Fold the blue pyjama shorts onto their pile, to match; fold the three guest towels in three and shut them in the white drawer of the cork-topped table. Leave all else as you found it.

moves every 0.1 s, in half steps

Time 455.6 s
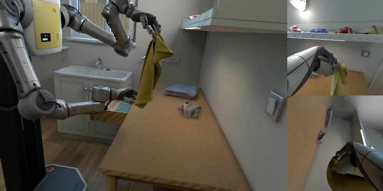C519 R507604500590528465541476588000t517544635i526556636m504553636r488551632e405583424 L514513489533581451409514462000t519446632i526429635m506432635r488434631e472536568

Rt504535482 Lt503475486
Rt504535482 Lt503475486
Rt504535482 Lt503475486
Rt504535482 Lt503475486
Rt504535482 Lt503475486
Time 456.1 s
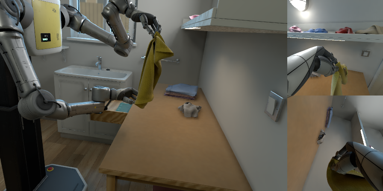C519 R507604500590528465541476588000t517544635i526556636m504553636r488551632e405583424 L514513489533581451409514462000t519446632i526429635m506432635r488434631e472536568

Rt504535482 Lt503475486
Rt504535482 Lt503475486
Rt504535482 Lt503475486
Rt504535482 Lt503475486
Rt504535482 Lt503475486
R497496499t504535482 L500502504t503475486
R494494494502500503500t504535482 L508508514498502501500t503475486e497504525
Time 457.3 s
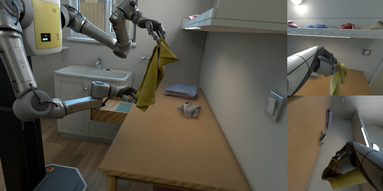C519 R505601496586539468543477587000t517544635i526557636m504553636r488551632e404582418 L522521497529580448406512467000t519446632i526429635m506432635r488434631e468541580

R491478478506498513500t504535482 L530540540496510500500t503475486
R490478480506498513500t504535482 L530540540497508502500t503475486
R493476481505498516500t504535482 L527542540497508502500t503475486
R493476481505498516500t504535482 L526542538495508503500t503475486e471520549
R493476481505498516500t504535482 L523544537496508500500t503475486e472518546
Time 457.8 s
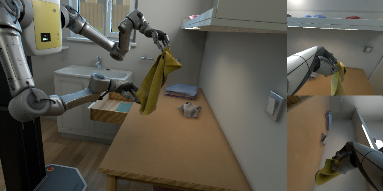C519 R503596491581551472544479587000t517544635i527557636m504553636r488551632e406578410 L530532507523579443404509474000t519446632i525429635m506433635r488434631e461548593

R493474481504498514500t504535482 L521544537496508500500t503475486
R496472482504498514500t504535482 L520546535497508502500t503475486
R496472482504498514500t504535483 L518546533497508502500t503475486
R497472483504498514500t504535483 L517546534497506502500t503475486
R497470483506498513500t504535482 L517548534496506500500t503475486
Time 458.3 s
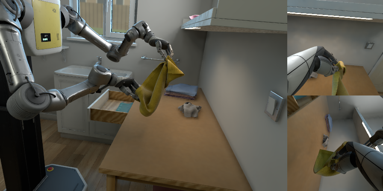C519 R502590487575562476544481588000t517545635i527557636m504553636r488551632e410571402 L535544516517577439402507481000t519446632i525429635m506433635r488434631e454553603

R498466482506498513500t504535482 L517550534496508500500t503475486
R497466483505498516500t504534482 L517554534497508502500t503475486
R497464483505498516500t504534482e530452469 L516552533498506501500t503475486
R498464485504498514500t504534482 L515554531498506501500t503475486
R498464482504498514500t504534483 L513556532497506502500t503475486
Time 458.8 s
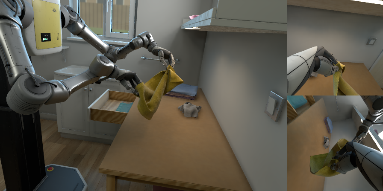C519 R502582483567572480545482588000t518544635i527557636m504552636r488551632e416561395 L540558524512576436401505487000t519446632i525429635m506433635r488434631e447556609

R497462483504498514500t504534483 L512554530496506500500t503475486
R498462485506498513500t504534483 L511554529496506500500t503475486
R498462485506498513500t504534483 L509556525498508501500t503475486e489500516
R498462482505498516500t504534483 L507558526498508501500t503475486
R498460482505498516500t504534483 L506556525497508502500t503475486
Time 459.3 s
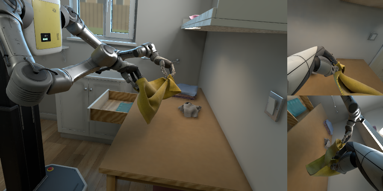C519 R501574479558580485545484588000t518545635i527557636m504552636r488551632e421550388 L543573531506574433400503494000t519446632i525429635m506433635r488434631e443558614

R498460482506498517500t504534483 L502556522497506502500t503475486
R499460484506498517500t504534483 L500556519497506502500t503475486
R501458483507496519500t504534483 L496558517497508502500t503475486
R503458482507496519500t504534483 L495560518497508502500t503475486
R503456482507496519500t504534483 L492562517498508501500t503475486
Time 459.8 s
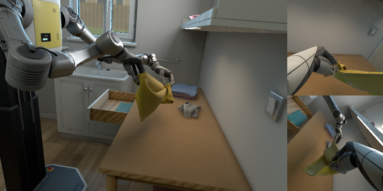C519 R501564475544589491545486588000t518545635i527557636m504552636r488554633e425535382 L543588536500572430400501501000t519446632i525429635m506433635r488434631e440559616

R501460483506498517500t504534483r501493496 L492556517498506501500t503475486
R502466485504500514500t504534483r501489495 L492542514498504501500t503475486
R501476487504500510500t504534483 L494530513500502500500t503475486
R499484491t504534483r500488495 Lt503475486
Rt504534483r500491496 Lt502477487i497517494r500501500
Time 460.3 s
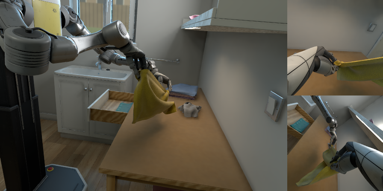C519 R502558473534594496544488589000t518545635i527557636m504552636r489555633e428525379 L542598538497570429400500505000t520444631i526429635m506440632r488434631e438560616

Rt504534483 Lt502477487
Rt504534483 Lt502477487
Rt504534483 L497498499500500500500t502477487
Rt504534483 Lt502477487
Rt504534483 Lt502477487
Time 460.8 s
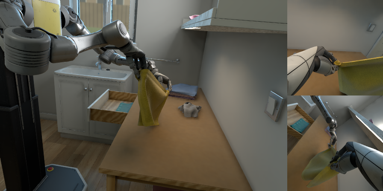C519 R502558473534594496544488589000t518545635i527557636m504552636r489555633e428525379 L541598537497570429400501505000t520443631i526428635m506440632r488435631e438560616

Rt504534483 Lt502477487
Rt504534483 Lt502477487
Rt504534483 Lt501485491i498514495m500499500r500498500
Rt504534483 Lt497508500i498504498m500490502r500491500
Rt504534483 Lt495524503i499494500m500487502r500490500
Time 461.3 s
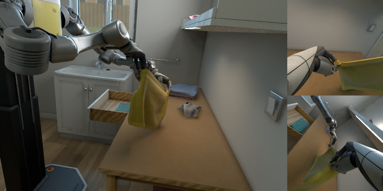C519 R502558473534594496544488589000t518545635i527557636m504552636r489554633e428525379 L541598537497570429400501505000t520445631i525428635m506437633r488432631e438560616

Rt504534483 Lt495530503i499491501m500483502r500489500
Rt504534483 Lt495529502r500491500
Rt504534483 Lt497515500m500494501
Rt504534483 Lt499506500
Rt504534483
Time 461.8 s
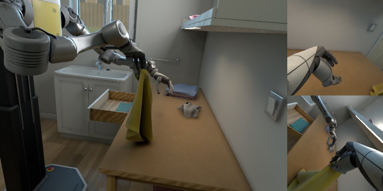C519 R502558473534594495545488589000t518545635i527557636m504552636r489547629e427525379 L542598538497570429400500505043t514479634i525420635m506420635r488419631e438560616

Rt504534483
Rt504534483
Rt504534483
Rt504534483
Rt504534483
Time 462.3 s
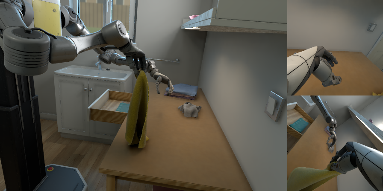C519 R502558473534594495545488589000t518545635i527557636m504552636r489547629e427525379 L542598538497570429400500505043t514479634i525420635m506420635r488419631e438560616

Rt504534483
Rt504534483
Rt504534483
Rt504534483
Rt504534483
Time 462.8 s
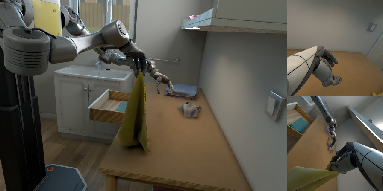C519 R502558473534594495545488589000t518545635i527557636m504552636r489547629e427525379 L542598538497570429400500505043t514479634i525420635m506420635r488419631e438560616

Rt504534483
Rt504534483
Rt504534483
Rt504534483
Rt504534483
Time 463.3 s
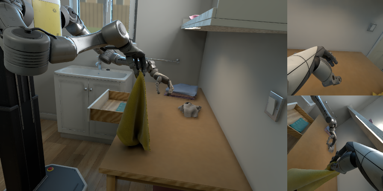C519 R502558473534594495545488589000t518545635i527557636m504552636r489547629e427525379 L542598538497570429400500505043t514479634i525420635m506420635r488419631e438560616

Rt504534483
Rt504534483
Rt504534483 L498496497
Rt504534483
Rt504534483
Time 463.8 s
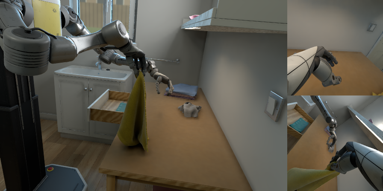C519 R502558473534594495545488589000t518545635i527557636m504552636r489547629e427525379 L542598537497570429400500505043t514479634i525420635m506420635r488419631e438560616

Rt504534483
Rt504534483
Rt504534483
Rt504534483
Rt504534483 L497498502
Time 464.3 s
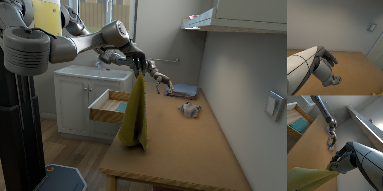C519 R502558473534594495545488589000t518545635i527557636m504552636r489547629e427525379 L542598537497570429400500505043t514479634i524420635m506420635r488419631e438560616

R497492499503504501500t504534483 L496496509
R498486497508508502500t504534483 L497492518
R499476494511514503500t504534483 L498488527
R499470491517518504500t504534483 L495484534498500501500
R500466493519522504500t504534483 L492482533
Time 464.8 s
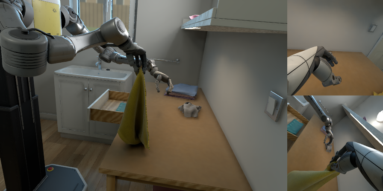C519 R502554472532595500553482583000t518545635i527557636m504552636r489547629e426526378 L541596543497570429400500505043t514479634i525420635m506420635r488419631e437557620

R500466493519522504500t504534483 L492482533498500501500
R499466494517522504500t504534483 L494480528497502499500
R499466491517520504500t504534483 L493480526496502500500
R500466493519520504500t504534483 L489480521
R502466492519522504500t504534483 L487480517498500501500
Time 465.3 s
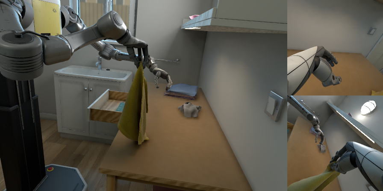C519 R502546470529595510568472568000t518545635i527557636m504552636r489547629e424529377 L540591550496568427400500505043t514479634i524420635m506420635r488419631e435553626

R500466493519522504500t504534483 L487478513498500501500
R500466493519522504500t504534483 L486478508497500499500
R501466494518520505500t504534483 L486478504496500500500
R501466494518520505500t504534483 L483478499496500500500
R502464496518520505500t504534483 L480476498
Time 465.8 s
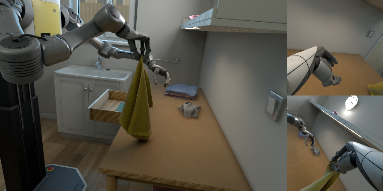C519 R503537469527594520581466549000t518545634i527557636m504552636r489547629e423531378 L537586552496566425400500505043t514479634i524420635m506420635r488419631e433552629

R501466494519522507500t504534483 L478476499497500499500
R503464493519522507500t504534483 L478474499496500500500
R501466494519522507500t504534483 L477474498496500500500
R501464494519520507500t504534483 L476474496496500500500
R501466494519520507500t504534483 L476474496
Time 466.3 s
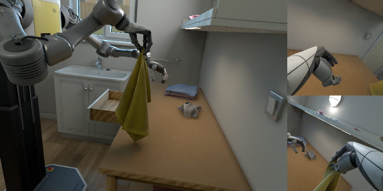C519 R504529468526592531590466527000t518545634i527557636m504552636r489547629e425532379 L532580551496564423400500505043t514479634i524420635m506420635r488419631e429551633

R501468494517520508500t504534483 L478474495496500500500
R501470494517520508500t504534483 L478476495496500500500
R501472494519520507500t504534483 L477476493496502500500
R501474494520520509500t504534483 L478476490
R500474496520518509500t504534483 L480474487497500499500
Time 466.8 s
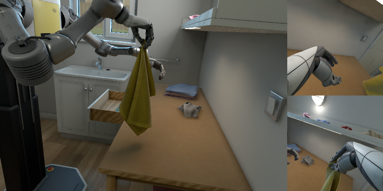C519 R505521468525587541595470505000t518545634i527557636m504552636r489547629e427533382 L527574550496562421400499505043t514479634i524420635m506420635r488419631e426550636

R499474494518518510500t504534483 L479476485496500500500
R500476493518518510500t504534483 L478476481496500500500
R500478493521518511500t504534483 L477476479496500500500
R499478494521518511500t504534483 L477476474
R499480494518518510500t504534483 L479478473497500499500
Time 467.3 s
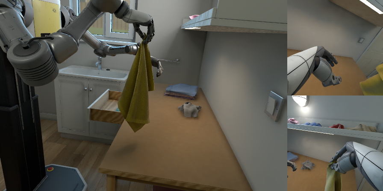C519 R506516467525581552597480485000t518545634i527557636m504552636r489547629e429534384 L522569545496559420400499505043t514479634i524420635m506420635r488419631e424552636

R500482496514514508500t504534483 L481480477497502499500
R498488497513510506500t504534483 L485486483497502499500
Rt504534483 L492490491
R497496499t504534483 L495496496
Rt504534483
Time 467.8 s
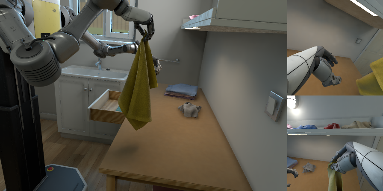C519 R506513466525578558596486476000t518545634i527557636m504552636r489546629e430534385 L519566542495558419400500505043t514479634i524420635m506420635r488419631e424553635

Rt504534483
Rt504534483
Rt504534483
Rt504534483
Rt504534483
